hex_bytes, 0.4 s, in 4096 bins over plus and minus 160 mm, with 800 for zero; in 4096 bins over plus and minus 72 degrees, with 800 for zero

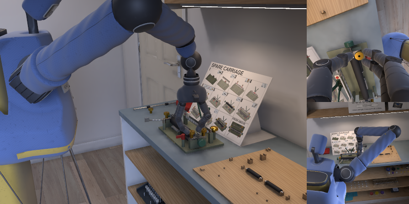R 128 497 1224, 1 100 0, -100 1 -4, 24, tips 0 -24 176, 15 22 178, -15 22 177. Base. Camera 597, -1 30 95, 100 5 0

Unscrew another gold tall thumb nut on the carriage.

81D80E802802801C90D79800800800800800800800800800800800800
